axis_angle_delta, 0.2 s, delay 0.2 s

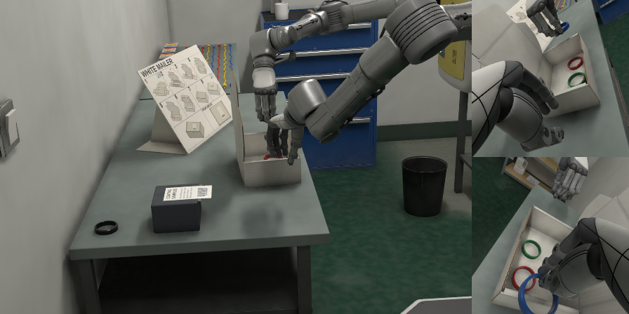R 609 -126 1008, 0 4 -100, 12 99 4, 0, tips 17 41 134, 25 54 136, 6 55 135, -12 51 131. L 584 168 996, 7 -16 -99, -42 89 -17, 28, tips 15 -29 134, 24 -73 136, 7 -73 135, -12 -73 132. Base. Camera 686 1708 1580, 2 -94 -35, -100 1 -6

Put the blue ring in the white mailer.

right position: 4.2 9.1 -1.1; rotation: 0.26 -0.30 0.92 1.5; thumb: -0.1 1.4 -0.5; index: -0.2 -0.9 -0.3; middle: 0.0 -0.5 -0.2
left position: 0.0 0.0 0.0; gripper: 2.8; thumb: 0.0 0.0 0.0; index: 0.0 0.0 0.0; middle: 0.0 0.0 0.0; ring: 0.0 0.0 0.0
base: 0.0 0.0 0.0
